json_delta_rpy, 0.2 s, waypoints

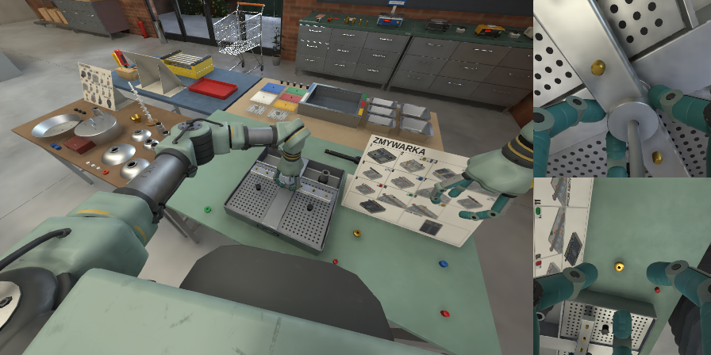R 410 -384 289, 0 0 -100, -87 50 0, 48, tips 0 -32 147, 28 16 147, -28 16 147. L 536 15 96, -1 -1 -100, 97 -25 0, 37, tips 0 33 147, 14 -16 143, -18 -17 143. Base. Camera 101 13 661, 62 13 -78, 20 -98 0

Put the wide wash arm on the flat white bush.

{"right": {"position": {"x": 0.1, "y": -0.1, "z": -0.1}, "thumb": {"thumb_x": 0.0, "thumb_y": -0.4, "thumb_z": -0.1}, "index": {"index_x": 0.1, "index_y": 0.0, "index_z": 0.0}, "middle": {"middle_x": -0.8, "middle_y": -0.6, "middle_z": -0.1}}, "left": {"position": {"x": 0.0, "y": -0.2, "z": -1.3}, "rotation": {"roll": 0.1, "pitch": 0.1, "yaw": 0.0}, "grip": 0.29, "thumb": {"thumb_x": 0.0, "thumb_y": 3.5, "thumb_z": -0.1}, "index": {"index_x": 3.6, "index_y": -0.9, "index_z": 0.0}, "middle": {"middle_x": -3.6, "middle_y": -0.9, "middle_z": 0.0}}}
